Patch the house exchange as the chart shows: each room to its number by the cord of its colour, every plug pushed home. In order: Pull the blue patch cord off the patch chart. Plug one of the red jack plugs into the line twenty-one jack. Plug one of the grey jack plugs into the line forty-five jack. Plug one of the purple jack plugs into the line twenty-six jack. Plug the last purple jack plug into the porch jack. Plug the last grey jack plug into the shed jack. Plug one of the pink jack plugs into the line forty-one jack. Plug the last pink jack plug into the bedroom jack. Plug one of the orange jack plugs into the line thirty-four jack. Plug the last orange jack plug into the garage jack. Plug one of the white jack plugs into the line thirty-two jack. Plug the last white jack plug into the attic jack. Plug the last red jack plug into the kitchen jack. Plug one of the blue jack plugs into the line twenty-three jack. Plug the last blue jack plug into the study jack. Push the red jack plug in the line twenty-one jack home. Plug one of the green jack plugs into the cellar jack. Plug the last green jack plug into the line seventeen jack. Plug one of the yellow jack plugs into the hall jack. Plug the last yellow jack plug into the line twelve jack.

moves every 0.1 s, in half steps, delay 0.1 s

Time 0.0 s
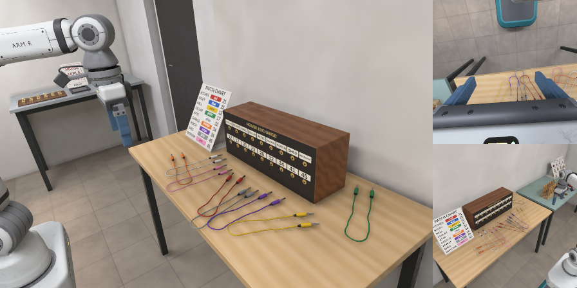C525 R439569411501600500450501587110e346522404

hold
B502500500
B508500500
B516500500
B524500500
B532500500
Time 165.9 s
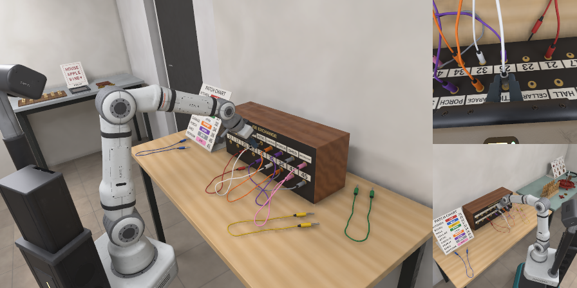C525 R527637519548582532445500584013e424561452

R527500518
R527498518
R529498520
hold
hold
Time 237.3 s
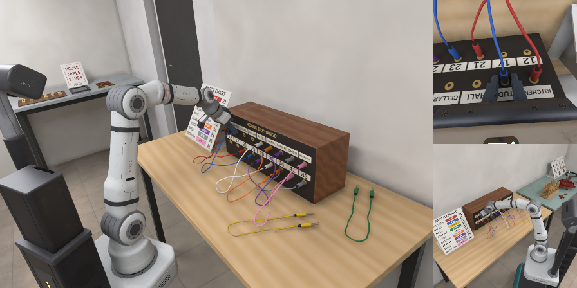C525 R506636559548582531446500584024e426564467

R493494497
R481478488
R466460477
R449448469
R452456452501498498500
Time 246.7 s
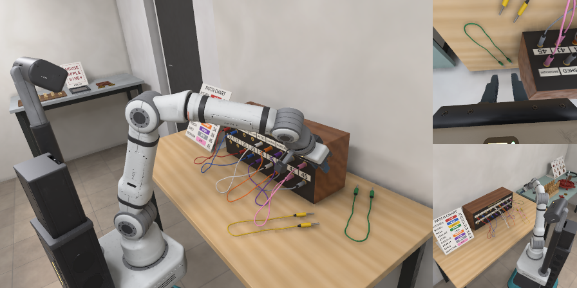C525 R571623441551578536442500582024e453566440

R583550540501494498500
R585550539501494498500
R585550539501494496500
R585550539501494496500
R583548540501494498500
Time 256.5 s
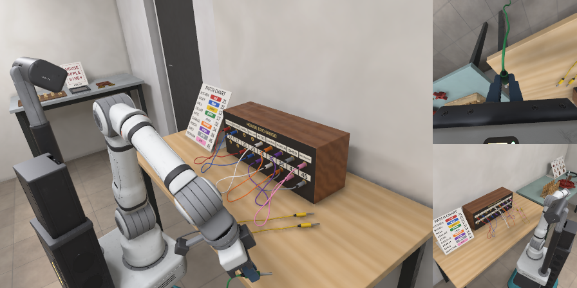C525 R511636368539592506484500599012e428561434

R535476605501494498500
R534476607501492498500
R530478608501492498500
R526480609501492496500
R522482610501492496500
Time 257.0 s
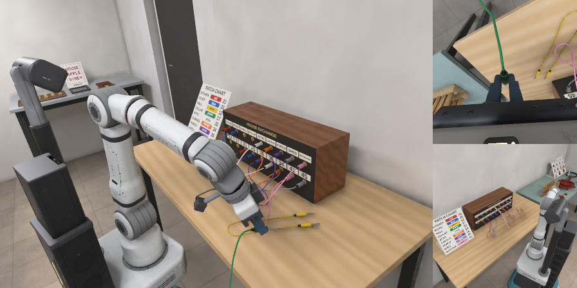C525 R518630393540591509479500598012e422559443

R520482610501490498500
R516484611503488497500
R512486612503488497500
R508488613501488498500
R505490614501488498500
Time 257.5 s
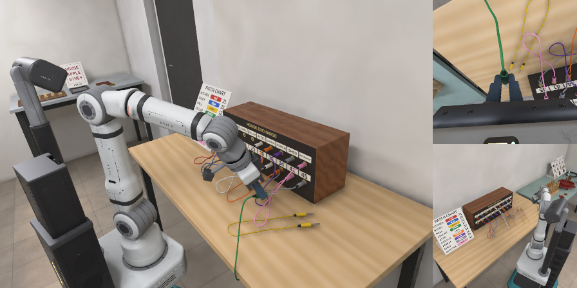C525 R522626423542590513470500595012e413559450

R502490613503488495500
R498490613503486495500
R496492614503486497500
R496492614501486498500
R496494614501486498500
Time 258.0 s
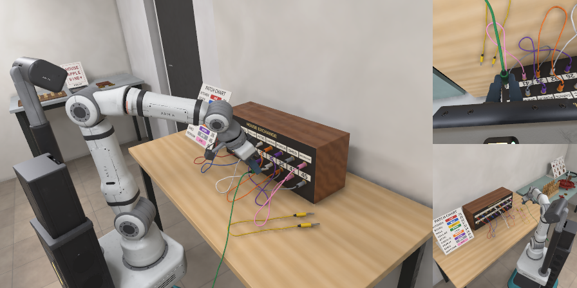C525 R521624452543588519460500592012e404559450

R498492613503486497500
R496494614503486497500
R494496612503488497500
R490502613503490495500
R486508612505492495500
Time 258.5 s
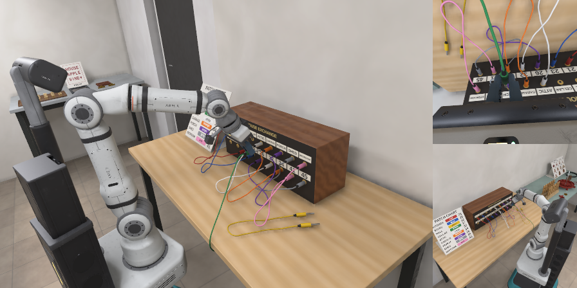C525 R519623485543587525449500586012e404559445

R481516611506494492500
R479520610506496492500
R475524609506498492500
R476530605506498490500
R486536596506498490500
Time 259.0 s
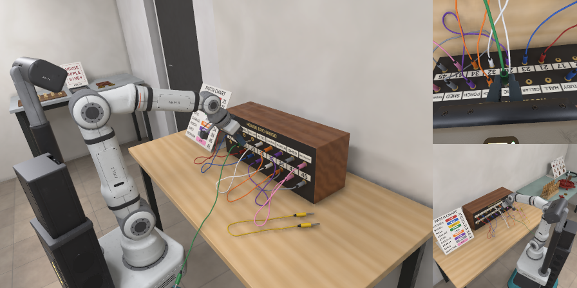C525 R512628513548582531447500585012e408559444

R500540584504500493500
R514538560
R520530534
R515516513
R507506503
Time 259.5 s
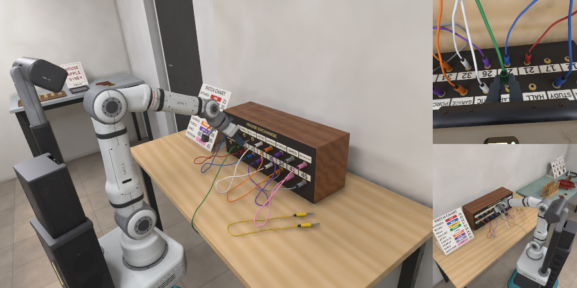C525 R514637527551580532446500584012e417559450

hold
hold
hold
hold
hold
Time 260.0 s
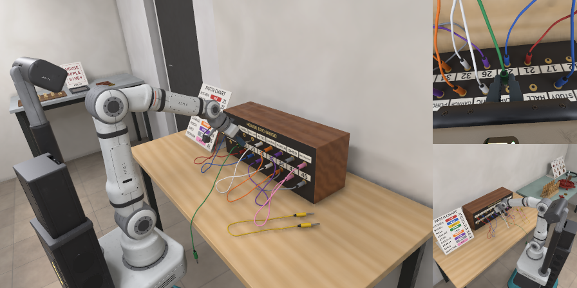C525 R514637527551580533446500584012e417559450

hold
hold
hold
hold
hold
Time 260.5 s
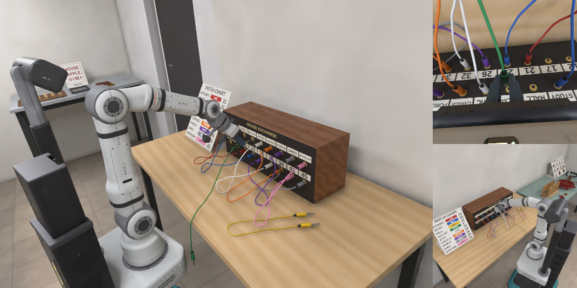C525 R514637527551580533446500584012e417559450

hold
R502498510499498502500
R506496517497498505500
R508498517497500505500
R507498511499500502500
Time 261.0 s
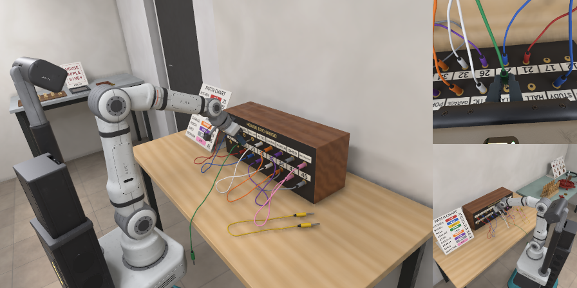C525 R515636529549581532446500584012e419559451

R510498508
R517498510
R521500511
R524500515
R525500517
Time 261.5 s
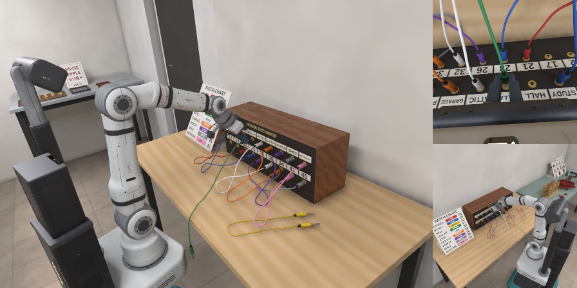C525 R519636532548582531446500584013e424559455

R526498516
R529498518
R526496516
R526496516
R517496510
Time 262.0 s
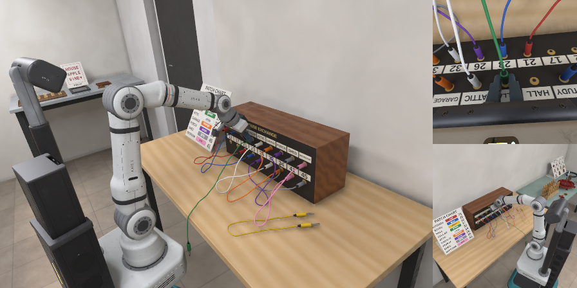C525 R523637535547583531446500584013e427560459

R502496501
R496496499
R493496497
hold
hold
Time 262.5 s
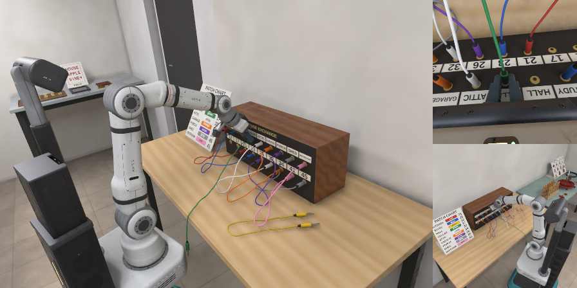C525 R523637535549582531446500584013e427560458

hold
hold
hold
hold
hold
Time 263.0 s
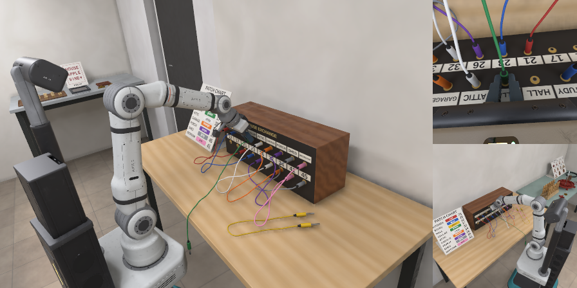C525 R523637535549582531446500584013e427560458

hold
hold
hold
hold
hold
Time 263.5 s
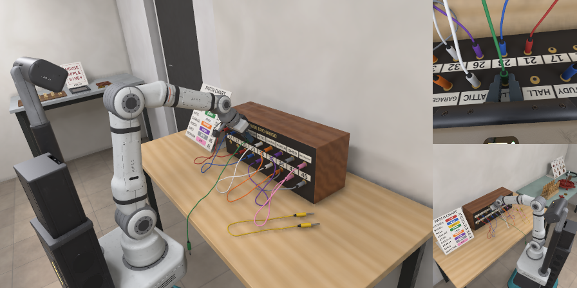C525 R523637535549582531446500584013e427560458

hold
hold
hold
hold
R493496497500500500511
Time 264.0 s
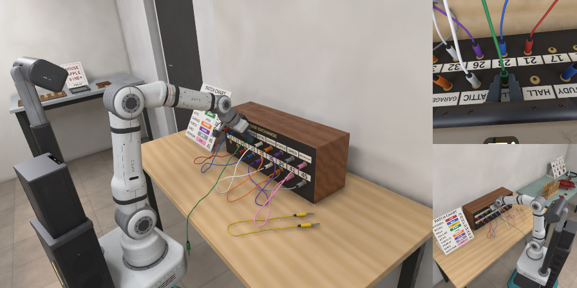C525 R523637535549582531446500584013e427560458

hold
R495496497
hold
R500500500
R490488494
